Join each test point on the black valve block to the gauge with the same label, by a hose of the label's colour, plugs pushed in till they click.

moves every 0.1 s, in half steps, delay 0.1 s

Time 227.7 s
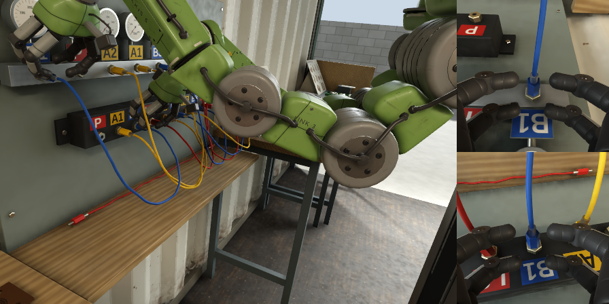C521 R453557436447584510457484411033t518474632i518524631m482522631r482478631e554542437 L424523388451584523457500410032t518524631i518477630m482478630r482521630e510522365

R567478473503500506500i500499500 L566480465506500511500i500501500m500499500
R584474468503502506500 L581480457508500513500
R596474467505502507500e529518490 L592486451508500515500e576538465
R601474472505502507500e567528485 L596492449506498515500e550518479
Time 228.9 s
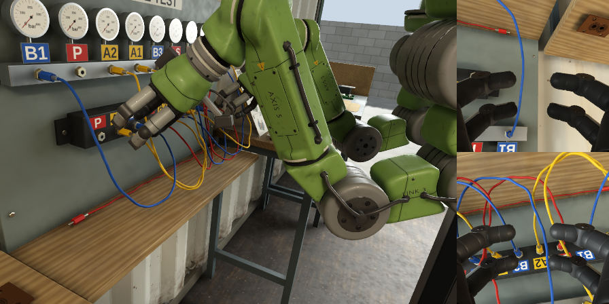C521 R505549448444580522449488415032t518476631i518524631m482524631r482476631e589556439 L468542365435575513481500402032t518524630i518476630m482476631r482524630e552556355

R561506595503510494500 L526604496498480488500
R559506595503512494500 L518606502498480486500
R559508595503512495500 L513606506500482486500
R559510595503512494500 L509608507500482488500
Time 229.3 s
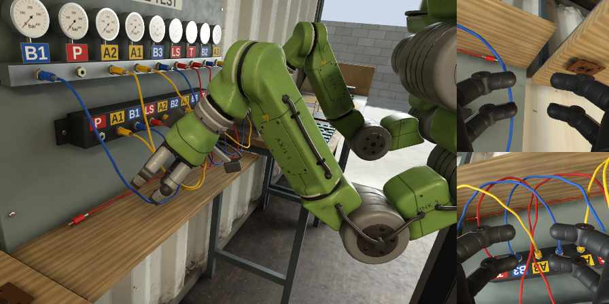C521 R517550468449581528442491419032t518476631i518524631m482524631r482476631e599557445 L473565364441581503495500400032t518524630i518476630m482476631r482524630e563567356

R559512595505512493500 L505606509500484488500
R559516595505512493500 L502604512500486486500
R559526591503514494500 L489600522500490488500
R557534589501514494500 L474594532498498488500
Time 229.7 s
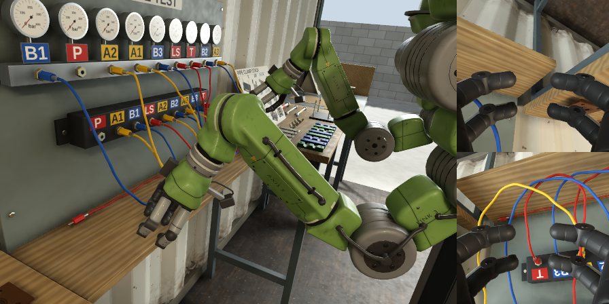C521 R529553488454582533436496423032t518476631i518524631m482524631r482476631e605559448 L473588366449586497507501400032t518524630i518476630m482476631r482524630e569574356

R552546584501516494500 L453576543499508490500
R547558576501518494500 L435556553499518494500
R536578560499518492500e522530495 L422532561499526496500
R528592545497520494500 L418516562502530498500
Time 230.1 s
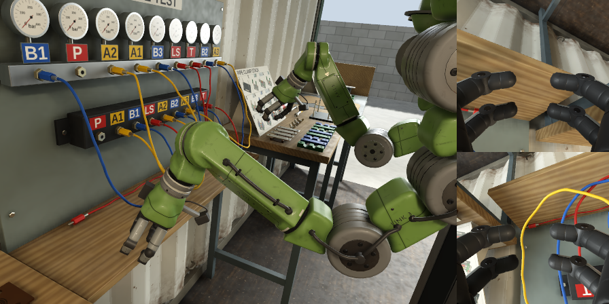C521 R540564505462584538427498431032t518476631i518524631m482524631r482476631e609564450 L462603376455589499499499400032t518524630i518476630m482476631r482524630e561576358

R520602530495520495500 L416504562502534500500
R513602524495518495500 L414498564500536500500
R502604526493514495500 L414498564500536500500
R486600534493508495500 L416498562502534500500
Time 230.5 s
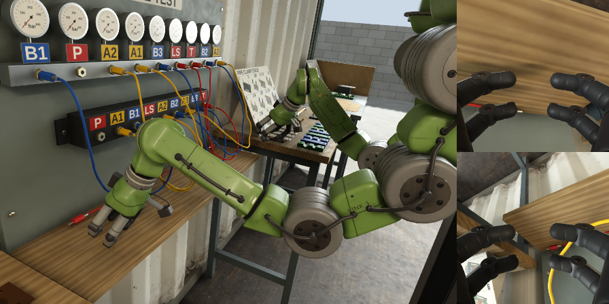C521 R543586512471587539419499441032t518476631i518524631m482524631r482476631e613571448 L444605390458590509476499403032t518524630i518476630m482476631r482524630e544573363

R466584547493496493500 L425498555502530500500
R445564558493486493500 L439496543500524502500
R430540564495476493500 L465496525500514502500
R420522567495470495500
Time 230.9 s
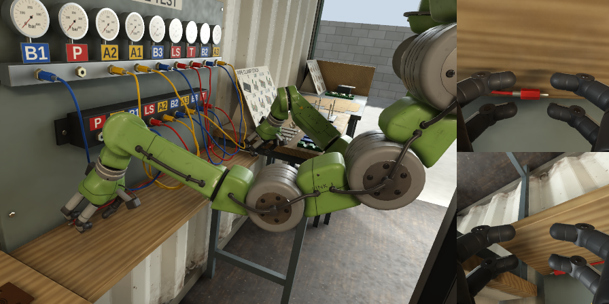C521 R534603522474591533422500438032t518476631i518524631m482524631r482476631e607575454 L429606401461591517458499409032t518524630i518476630m482476631r482524630e528564368

R416508568495466495500
R414502568495464495500
R412500566495464495500
R412500566495466497500
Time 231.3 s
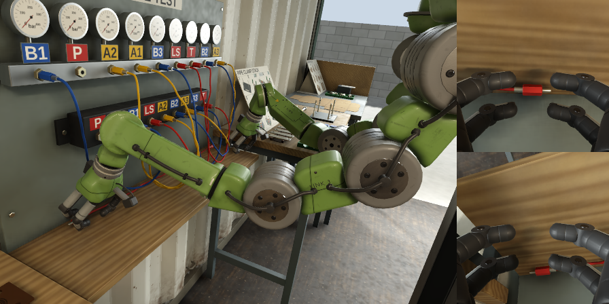C521 R516606537472593522439501421032t518476631i518524631m482524631r482476631e591569470 L429606401461590518457500410032t518524630i518476630m482476631r482524630e526564369

R423498559495468497500
R440496547498474498500
R465494525498484500500
hold
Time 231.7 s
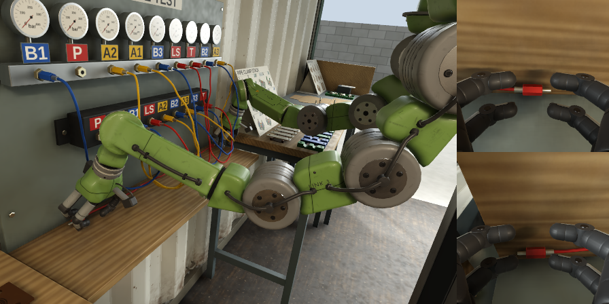C521 R501607548472595513456499410032t518476631i518524631m482524631r482476631e576556485 L429606401461590518457500410032t518524630i518476630m482476631r482524630e526564369

hold
R502496498502500500500
hold
hold
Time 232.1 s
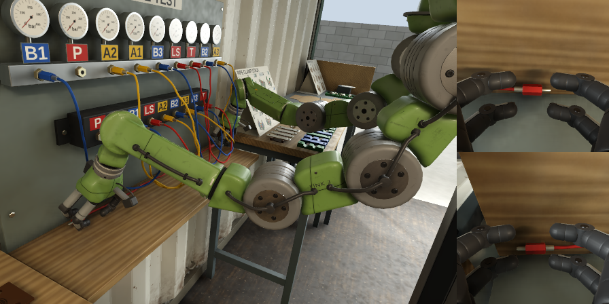C521 R501606548471595513457499410032t518476631i518524631m482524631r482476631e574554486 L429606401461590518457500410032t518524630i518476630m482476631r482524630e526564369

hold
hold
R503498495 L502498498
R503498492 L501498496
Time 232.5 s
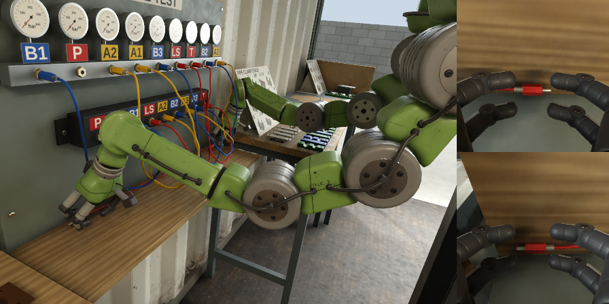C521 R501606548472595513457500410032t518476631i518524631m482524631r482476631e574554486 L429606401461590518457500410032t518524630i518476630m482476631r482524630e526564369

hold
hold
hold
hold
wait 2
